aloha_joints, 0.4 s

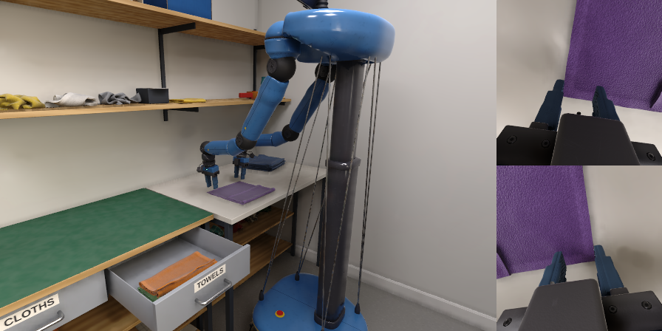R joints -7 23 60 8 -82 -81, 564 -124 845, 0 14 -99, 100 -4 0, 42. L joints -9 26 55 8 -80 -85, 574 107 845, -1 -14 -99, -100 4 0, 42. Torso joints 796. Base. Camera -557 1258 1383, 59 -77 -25, -79 -61 1
[-0.155, 0.458, 0.958, 0.142, -1.402, -1.476, 0.45, -0.125, 0.404, 1.046, 0.139, -1.431, -1.420, 0.44, 0.796, 0.000, 0.000, 0.000]

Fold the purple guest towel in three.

[-0.157, 0.471, 0.893, 0.143, -1.350, -1.482, 0.45, -0.124, 0.410, 0.991, 0.139, -1.383, -1.427, 0.44, 0.796, 0.000, 0.000, 0.000]
